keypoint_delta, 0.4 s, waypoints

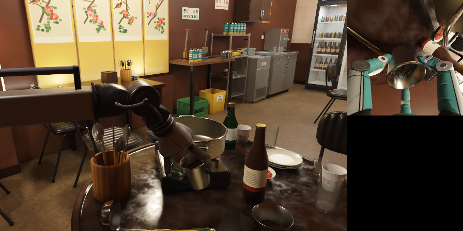R 62 345 612, 54 82 19, 78 -57 27, 54, tips 0 -40 146, 28 18 145, -28 17 145. Camera 513, 0 31 95, 100 0 0

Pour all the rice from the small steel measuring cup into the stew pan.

R501492500509492504487510496t500532487i467479481m533480480
